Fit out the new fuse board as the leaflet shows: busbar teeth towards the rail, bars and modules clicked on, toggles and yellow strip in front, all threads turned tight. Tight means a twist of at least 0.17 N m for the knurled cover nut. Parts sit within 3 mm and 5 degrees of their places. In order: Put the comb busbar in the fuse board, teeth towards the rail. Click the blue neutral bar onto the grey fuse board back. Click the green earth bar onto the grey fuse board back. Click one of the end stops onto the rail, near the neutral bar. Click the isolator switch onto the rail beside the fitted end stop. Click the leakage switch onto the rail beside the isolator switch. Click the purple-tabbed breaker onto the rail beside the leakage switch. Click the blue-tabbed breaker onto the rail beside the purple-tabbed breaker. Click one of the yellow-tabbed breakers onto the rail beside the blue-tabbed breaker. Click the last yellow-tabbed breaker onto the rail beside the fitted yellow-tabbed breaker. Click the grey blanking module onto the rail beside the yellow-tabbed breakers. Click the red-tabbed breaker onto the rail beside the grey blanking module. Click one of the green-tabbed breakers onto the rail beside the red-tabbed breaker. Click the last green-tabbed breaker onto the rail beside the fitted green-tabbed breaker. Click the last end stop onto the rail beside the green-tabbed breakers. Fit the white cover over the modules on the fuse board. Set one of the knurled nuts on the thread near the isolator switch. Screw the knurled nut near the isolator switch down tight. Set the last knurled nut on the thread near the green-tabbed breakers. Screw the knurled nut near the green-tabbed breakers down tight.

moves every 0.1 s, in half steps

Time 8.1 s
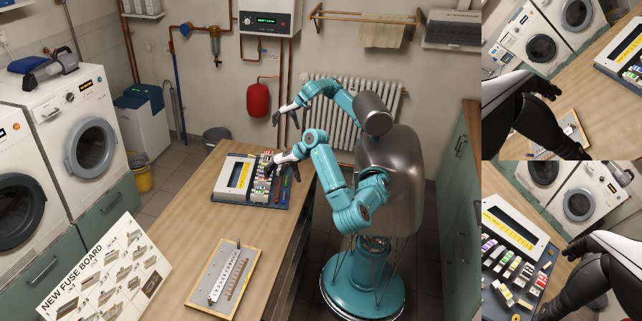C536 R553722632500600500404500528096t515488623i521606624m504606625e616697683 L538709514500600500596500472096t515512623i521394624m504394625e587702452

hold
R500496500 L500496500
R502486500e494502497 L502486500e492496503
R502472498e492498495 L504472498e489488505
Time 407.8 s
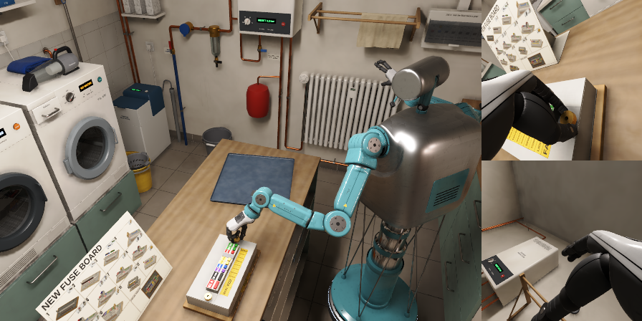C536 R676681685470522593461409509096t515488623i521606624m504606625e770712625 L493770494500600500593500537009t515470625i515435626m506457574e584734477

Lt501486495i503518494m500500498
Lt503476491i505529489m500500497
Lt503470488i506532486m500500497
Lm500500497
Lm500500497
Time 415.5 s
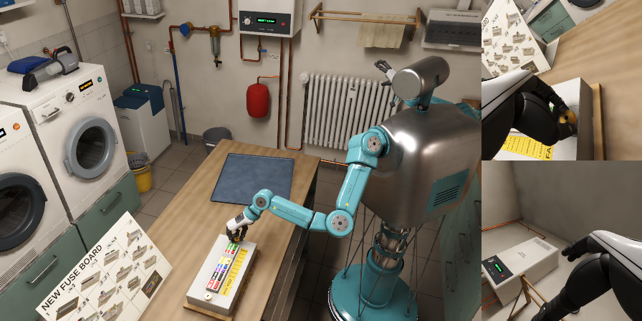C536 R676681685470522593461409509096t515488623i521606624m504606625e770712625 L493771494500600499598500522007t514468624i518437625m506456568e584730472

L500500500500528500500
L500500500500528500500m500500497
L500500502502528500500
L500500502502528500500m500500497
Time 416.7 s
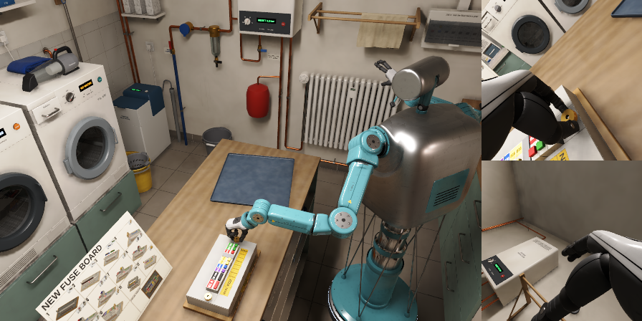C536 R676681685470522593461409509096t515488623i521606624m504606625e770712625 L493771493500600500594500466008t520469624i517437625m506455563e585722466

L502500504
hold
L502500504500502500500
L502500504500512500500t498471488
L502500504500524500500
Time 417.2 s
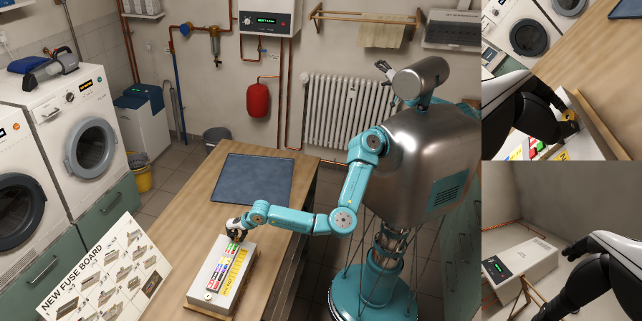C536 R676681685470522593461409509096t515488623i521606624m504606625e770712625 L493771493500600500592500461008t520469624i517437625m506455563e584721466

L502500504500528500500
L502500504500528498500
L502500504500518498500
hold
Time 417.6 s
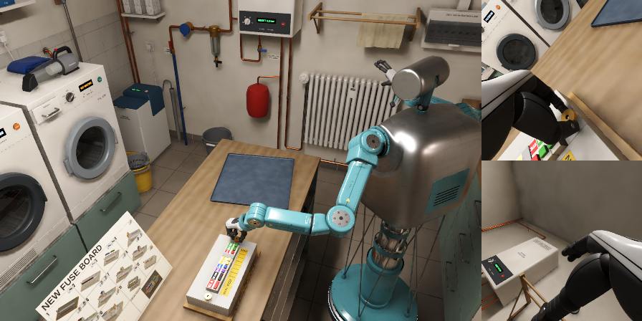C536 R676681685470522593461409509096t515488623i521606624m504606625e770712625 L493771493500600500585500448008t520469624i517437625m506455563e582720466

hold
L502500504500514500500
L502500504500526500500t496471488i504529487
L504500504500530498500
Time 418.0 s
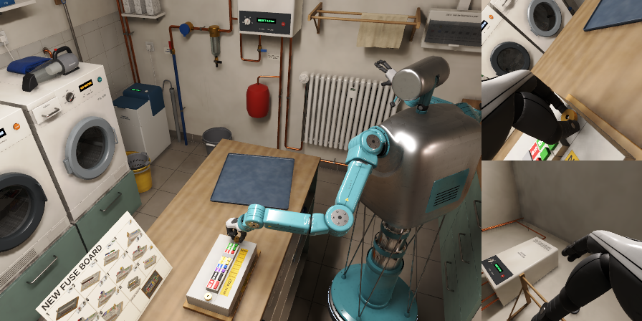C536 R676681685470522593461409509096t515488623i521606624m504606625e770712625 L493771493500600500579500439008t520469624i515437625m507455563e581719466

L504500504500528498500
L502500504500518500500
L502500504500508500500
Lt494471488
hold
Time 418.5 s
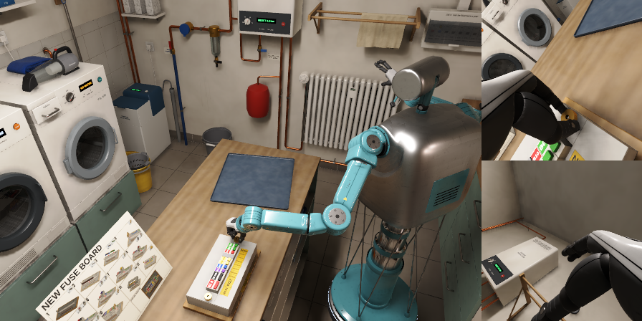C536 R676681685470522593461409509096t515488623i521606624m504606625e770712625 L493771493500600500573500431007t521468624i515437625m507455563e579719467

L504500504500504498500
L504500504500510498500t493471488i506530487
L504500504500518498500
L504500504500522500500
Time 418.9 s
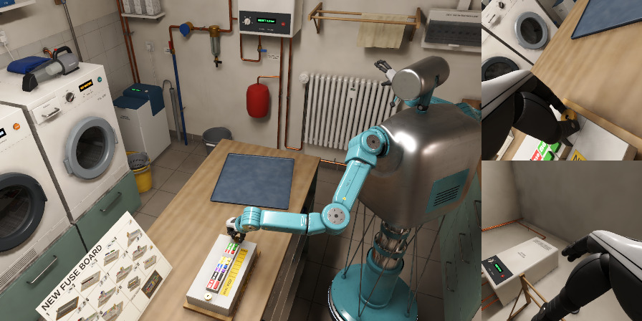C536 R676681685470522593461409509096t515488623i521606624m504606625e770712625 L493770493500600500569500427007t521468624i515436625m507455563e578718467

L504500504500520498500t492472488i506530486
L504500504500514498500
hold
hold
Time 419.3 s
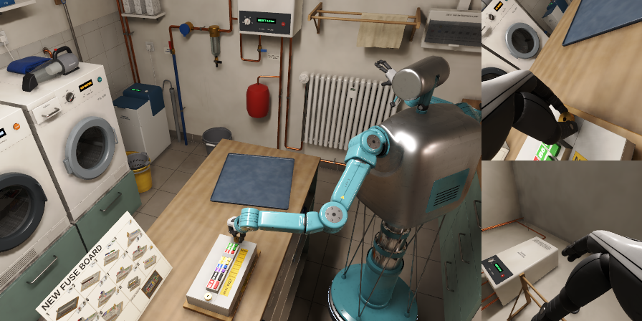C536 R676681686470522593461409509096t515488623i521606624m504606625e770712625 L494770494501600500561500421006t517468624i515437625m507455563e576718468

hold
L498502498500500500500
hold
hold
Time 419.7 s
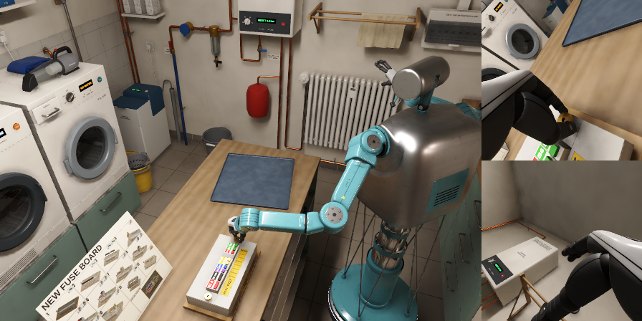C536 R676681685470522593461409509096t515488623i521606624m504606625e770712625 L494771494500600501561500421007t515468624i515437625m507455563e577718468

hold
Lt497476490i505525489
Lt498490497i502511497
Lt500501500i500499500
Lt500501500i500499500
Lt500501500i500498500
Lt499501500i500499500
Lt499504500i500496500m500500501
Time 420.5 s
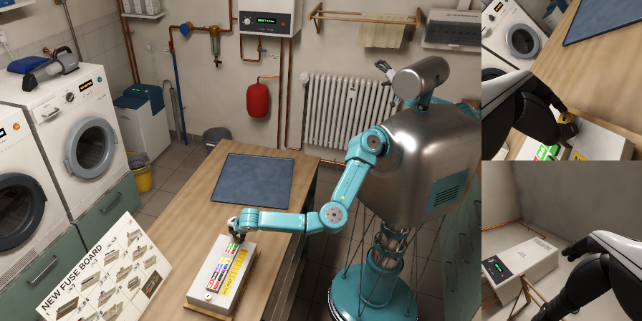C536 R676681685470522593461409509096t515488623i521606624m504606625e770712625 L494771494500600500561500421011t516471624i515434625m507455563e576718468

Lt499509500i500492500m500501505
Lt499510500i500491500m500500506
Lt499509500i500496500m500500506
Lt499506500m500500506
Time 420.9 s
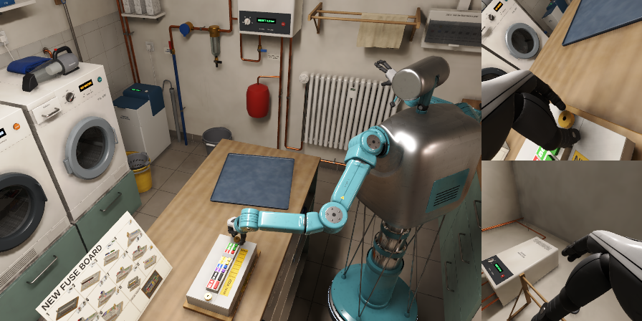C536 R676681685470522593461409509096t515488623i521606624m504606625e770712625 L494771494500600500561500421024t515480624i515426625m507456569e576718468

Lt499500500i500502500m500501505
Lt500497500
hold
Lt501497500
hold
Lt501498500m500500501
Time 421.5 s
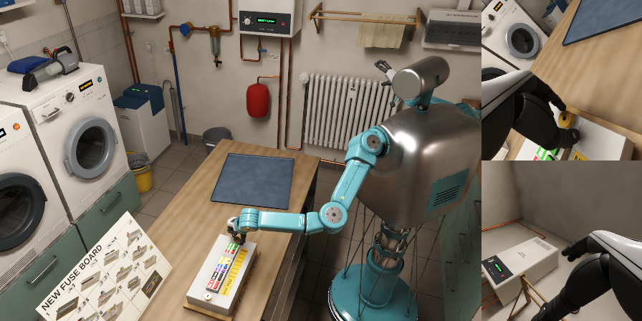C536 R676681685470522593461409509096t515488623i521606624m504606625e770712625 L494771494501600500561500421021t515478624i515428625m507457574e576718468

hold
hold
L500500502
hold
L500500502t500501500
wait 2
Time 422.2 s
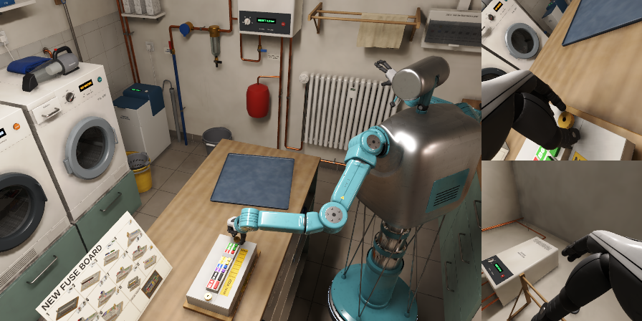C536 R676681685470522593461409509096t515488623i521606624m504606625e770712625 L494771494501600500561500421021t515478624i515428625m507457574e576718468

L498476500t500503500i500498500
L496448498t500503500i500497500
L498426498498500500500
L500414500e495476489
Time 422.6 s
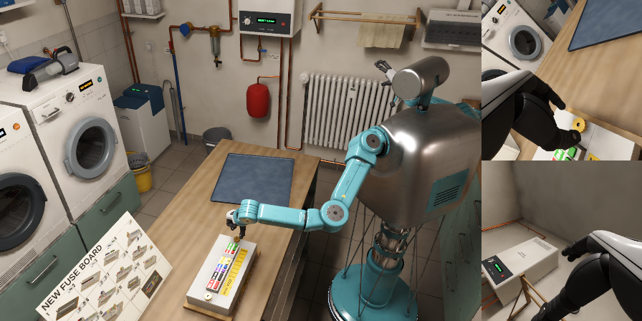C536 R676681685470522593461409509096t515488623i521606624m504606625e770712625 L493759494500600499561499421025t515481624i515425625m507457574e576715466

L500410500t500501500e492484497
L500416500
L500448500
hold
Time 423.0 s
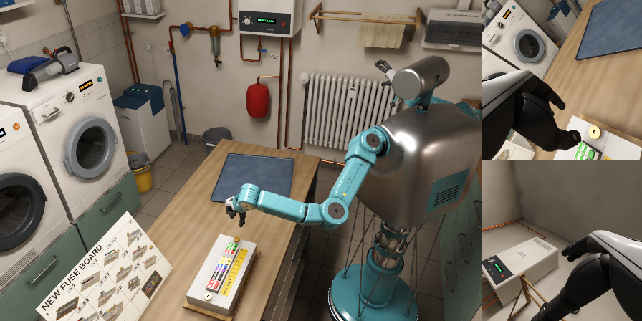C536 R676681685470522593461409509096t515488623i521606624m504606625e770712625 L493745494500600499561499421026t515482624i515425625m507457574e574711466

hold
hold
hold
hold
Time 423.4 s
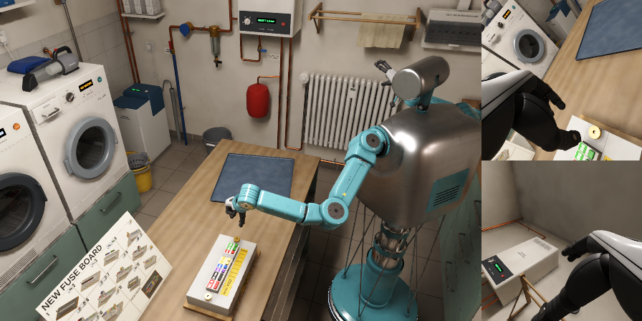C536 R676681685470522593461409509096t515488623i521606624m504606625e770712625 L493745494501600499561499421026t515482624i515425625m507457574e574711466

hold
hold
hold
hold
